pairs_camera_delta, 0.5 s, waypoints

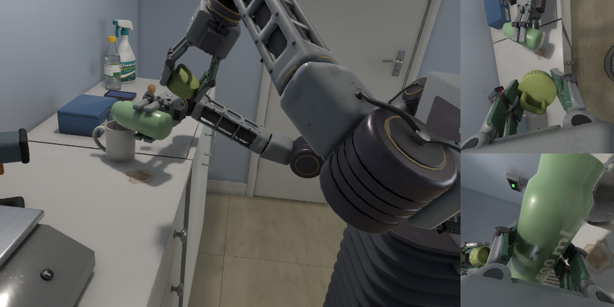R -209 -76 927, -35 36 -86, -10 90 42, 66. L -90 -141 734, -51 67 54, 86 38 34, 60. Camera 481, 10 -90 -42

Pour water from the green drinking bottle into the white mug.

R: position x=+1 y=+5 z=+1 rotation rx=+2.1 ry=-1.3 rz=+3.2 grip=-14 | L: position x=+0 y=+0 z=+0 grip=-12
